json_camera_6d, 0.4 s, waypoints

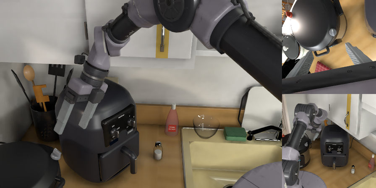R -195 90 810, -42 86 28, 48 -5 87, 88. Camera 870, 1 -86 -52
{"arm": {"position": [-0.195, 0.090, 0.810], "rotation": [-0.767, -0.501, 0.400, 0.485, -0.045, 0.874], "gripper": 0.088}}

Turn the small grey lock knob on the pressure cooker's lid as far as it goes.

{"done": true}
